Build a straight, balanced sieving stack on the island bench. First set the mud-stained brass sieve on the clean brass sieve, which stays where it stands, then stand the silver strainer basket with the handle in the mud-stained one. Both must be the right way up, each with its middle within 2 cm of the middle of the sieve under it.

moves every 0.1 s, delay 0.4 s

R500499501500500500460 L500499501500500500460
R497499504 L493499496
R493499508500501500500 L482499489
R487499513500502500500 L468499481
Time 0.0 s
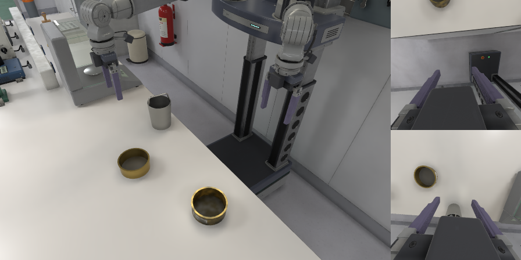C541 R437615429500600500443500582080e451552449 L562615400500600500443500582080e570552424

R482499517500503500500 L459499475
R480499519500504500500 L453499471
R480499520500504500500 L451499469
R480499520500504500500 L451499469
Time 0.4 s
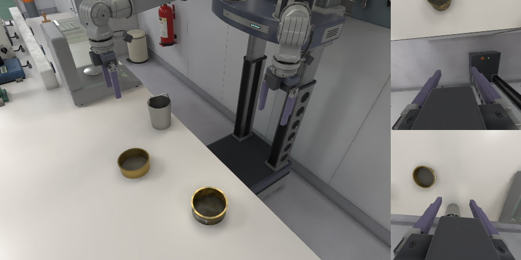C541 R435615431500600500444500583066e450552450 L558615398500600500443500582071e567552422

R480499520500503500500 L452499470
R479499521500503500500 L452499470
R480499520500503500500 L452499470
R480499520500504500500 L452499470
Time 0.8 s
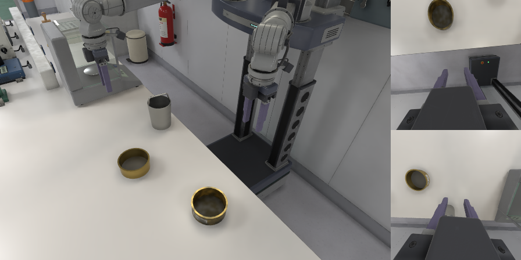C541 R428615437500600500448500585040e444552456 L541615386500600500443500582040e553552411

R480499520500504500500 L452499470
R482499518500503500500 L458499474
R486499515500502500500 L466499479
R492499509 L479498487
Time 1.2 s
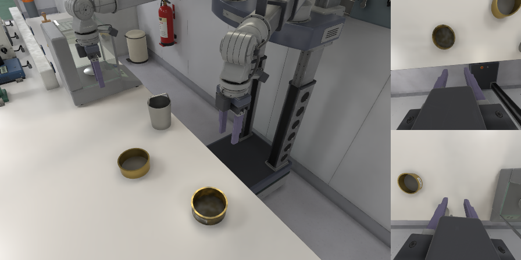C541 R420615444500600500451500587040e437552462 L523615374500600500443500582040e537552398

hold
hold
hold
L500498501
